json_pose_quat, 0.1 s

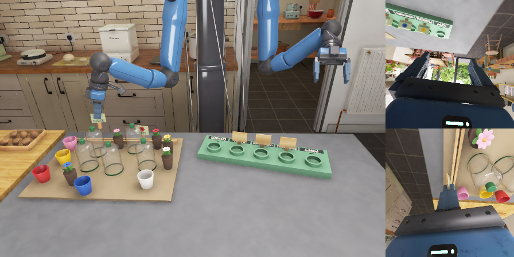R 212 -601 1023, -9 -25 -96, 99 -10 -7, 2. L 462 283 1142, 64 -37 -67, 50 87 0, 94. Base. Camera 1232 -470 1487, -84 22 -50, 27 96 -4
{"right": {"position": [0.212, -0.601, 1.023], "rotation": [0.063, 0.730, 0.669, -0.120], "gripper": 0.002}, "left": {"position": [0.462, 0.283, 1.142], "rotation": [0.392, 0.237, 0.883, -0.103], "gripper": 0.094}, "base": [0.000, 0.000, 0.000]}

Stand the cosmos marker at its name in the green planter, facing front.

{"right": {"position": [0.225, -0.568, 1.049], "rotation": [0.046, 0.646, 0.738, -0.190], "gripper": 0.000}, "left": {"position": [0.462, 0.283, 1.141]}}
